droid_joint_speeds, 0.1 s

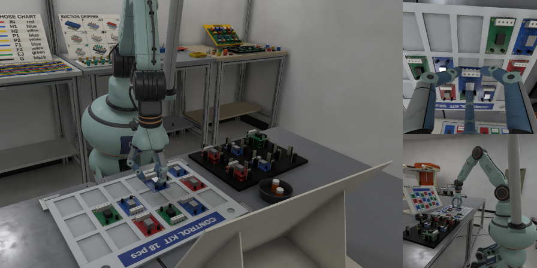R joints 17 23 109 6 37 -87, 420 -137 60, 1 1 -100, 42 91 1, 49, tips 0 -26 147, 26 16 146, -36 20 147. Torso joints 187. Base. Camera 1119 -483 528, -74 54 -40, 57 82 5

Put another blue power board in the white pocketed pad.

[0.03, 0.19, 0.02, 0.03, -0.23, -0.11, 0.76, 0.000, 0.000, 0.000, 0.000, 0.000, 0.000, 0.000, 0.000, 0.000, 0.000, 0.000, 0.000, 0.00]
